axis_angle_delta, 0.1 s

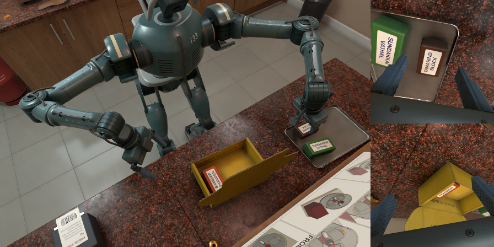R 444 -230 161, 30 40 -87, -79 62 1, 110. L 520 342 108, 0 26 -96, -100 1 0, 71. Base. Camera 778 -242 849, -52 19 -84, 41 91 -5

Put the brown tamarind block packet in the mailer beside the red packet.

right gripper: 11.0
left position: -0.1 1.6 -1.6; rotation: -0.02 0.00 1.00 0.2; gripper: 7.2
base: 0.0 0.0 0.0
